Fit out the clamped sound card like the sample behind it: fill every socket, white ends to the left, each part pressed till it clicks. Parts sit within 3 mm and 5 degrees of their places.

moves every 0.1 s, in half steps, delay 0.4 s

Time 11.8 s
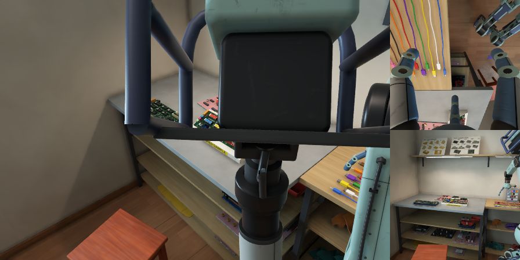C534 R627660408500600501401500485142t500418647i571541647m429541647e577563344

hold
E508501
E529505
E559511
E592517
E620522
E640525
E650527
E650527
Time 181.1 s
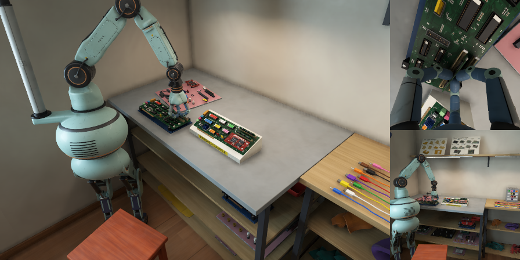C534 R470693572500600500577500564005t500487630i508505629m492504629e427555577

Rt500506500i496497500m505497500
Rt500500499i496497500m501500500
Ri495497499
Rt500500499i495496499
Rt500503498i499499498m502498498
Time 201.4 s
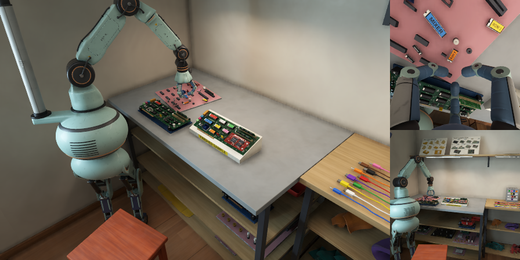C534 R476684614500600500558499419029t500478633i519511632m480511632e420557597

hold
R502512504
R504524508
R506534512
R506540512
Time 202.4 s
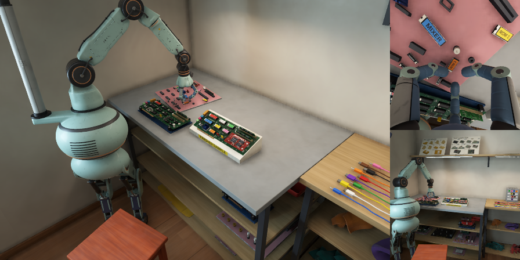C534 R477693617500600500559500419029t500478633i519511632m480511632e424562599

R500508500
R500504500
hold
hold
Rt500505500i496498500m504498500
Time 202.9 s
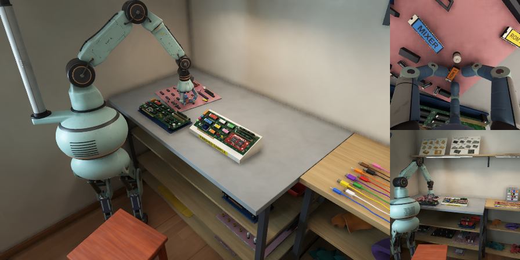C534 R478699618500600500559500419029t500478633i519511632m480511632e427567601

hold
Rt500505500i496498500m504498500
Rt500499500i498499500m504498500
Ri501500500m504497500
Ri501500500m504497500
Rt500501499i498499499m500499499
Rt500503499i497498499m500499499
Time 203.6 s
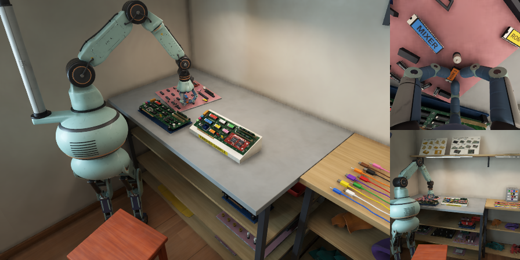C534 R478699618500600500559500419022t500482633i516510633m484510632e427567601

hold
Rm501499499
hold
hold
R500486500
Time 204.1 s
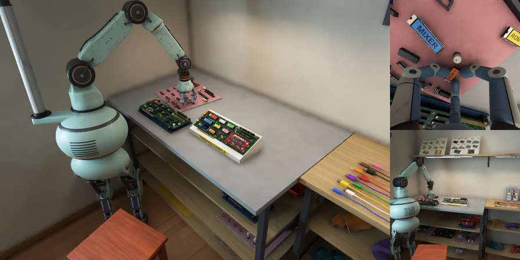C534 R478699618500600500559500419019t500481632i515509632m486508632e427567601

R500468500
R498448499
R495434496500504500500
R481434488500518500500
R464442478500534500500
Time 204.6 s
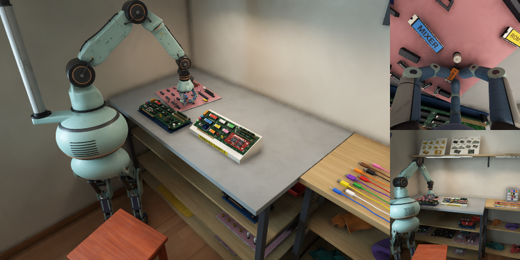C534 R478698618500600500559500419018t500481633i514509632m487509632e426567601

R436462462499554502500
R414484448499574502500
R400496440500588500500i500498499m500498500
R392498434500596500500
R390500433499596502500
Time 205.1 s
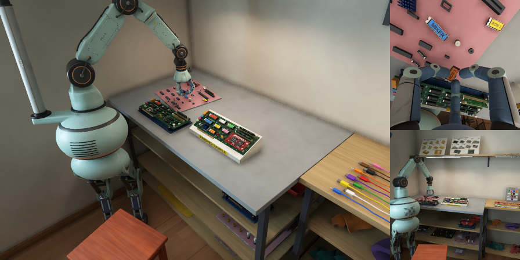C534 R473682615501600500547500412018t500481633i514509632m487509632e417555597

R395500437499592502500
R408502446499582502500
R427502458499564502500
R455504474499540502500
R480504487499518502500
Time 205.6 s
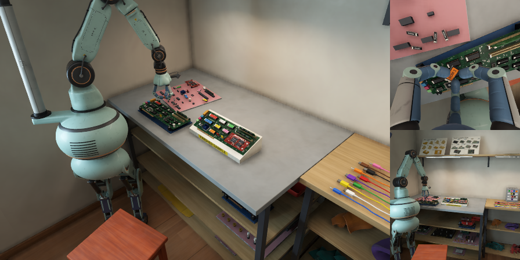C534 R446680599501600501468501405018t500481633i514509632m487509632e403542590

R494504495499508502500
R498502499
hold
hold
R503512500500500500500
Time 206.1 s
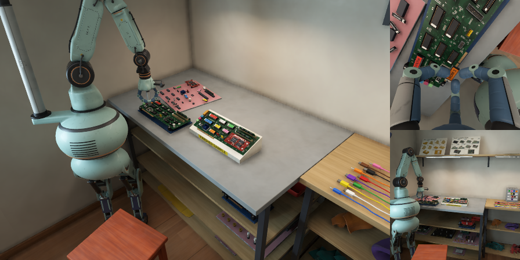C534 R430680589500600500425500433018t500481633i514509632m487509632e396537586

R508524499500502500500
R513532500
R513536500500502500500
R510536500500502500500
R508532499
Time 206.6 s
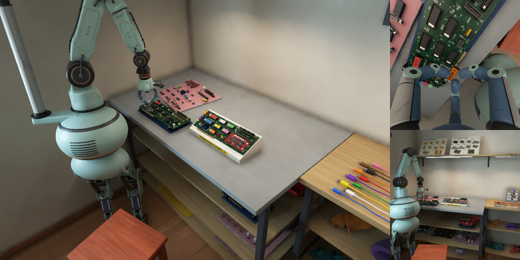C534 R430682589500600500425500434018t500481633i514509632m487509632e397538587

R503524500500502500500
R501516498
R500510500
R500506500
R500506500
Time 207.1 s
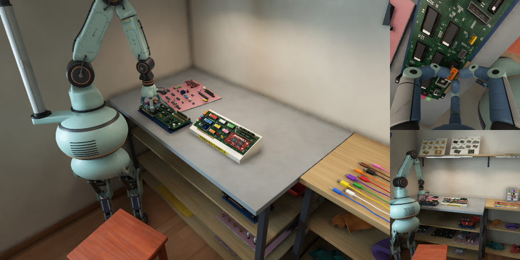C534 R432691589500600500423500436018t500481633i514509632m487509632e408545590

R500506500
hold
R500504500
hold
hold
